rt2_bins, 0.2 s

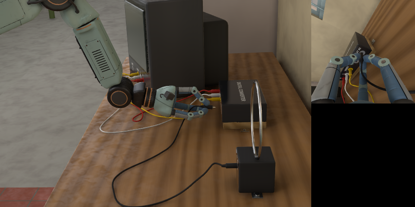R 660 -257 66, 76 -60 -25, -20 15 -97, 5, tips 0 -16 146, 6 5 145, -7 4 145. Base. Camera -199 -1199 569, 55 76 -35, 79 -60 -6

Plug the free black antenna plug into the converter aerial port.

0 134 129 119 126 122 127 255 128 128 128 128 128 128 128 128 128 128 128 128
